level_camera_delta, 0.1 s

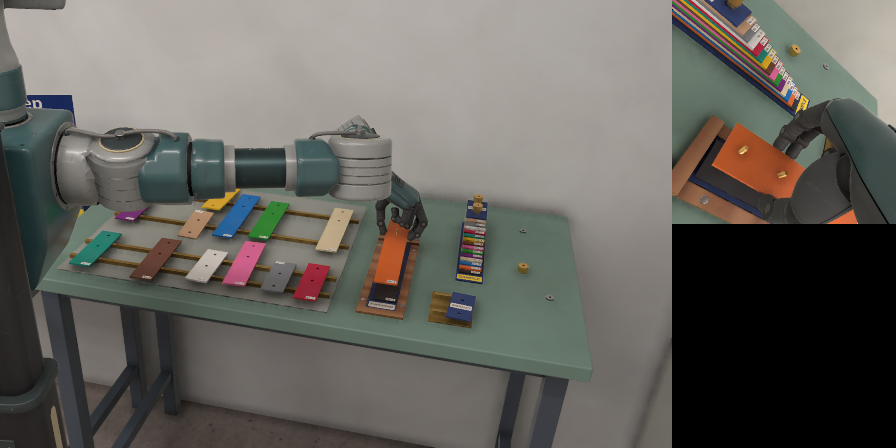R 160 703 1272, -1 100 -3, 98 0 -21, 42, tips 15 17 125, 24 74 125, 6 75 125, -9 41 62, -21 39 56. Base. Camera 768, 2 48 88, 100 -4 0

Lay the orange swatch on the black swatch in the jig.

R500505499500500500485t500505499i500498499m500498499r500500500l500500500 B500500500
